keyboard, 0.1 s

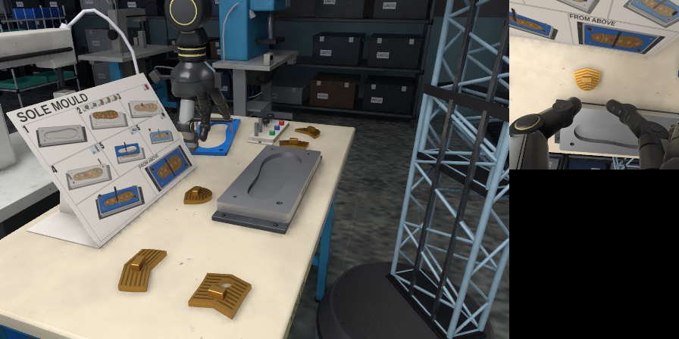R -134 298 839, 0 100 3, 25 -3 97, 37, tips 0 -31 176, 30 124 157, 0 29 178, -30 124 157. Camera 454, 0 42 91, 100 0 0

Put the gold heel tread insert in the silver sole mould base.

> a5 f8 s5 q1
